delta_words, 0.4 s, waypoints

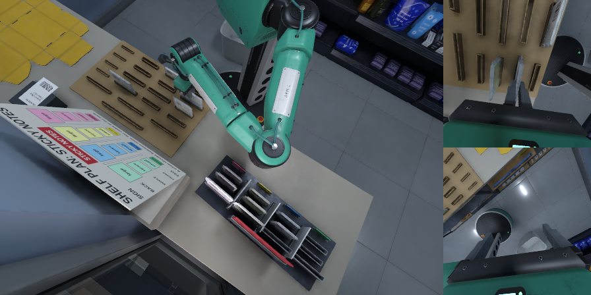R -344 456 1000, 0 100 0, -51 1 86, 110. L -66 710 460, 0 100 0, 56 0 83, 7. Base. Camera 795, 7 94 32, 100 -8 0

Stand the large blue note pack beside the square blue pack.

R right 0 L right 14 up 82 near 24 close 7 B500500500
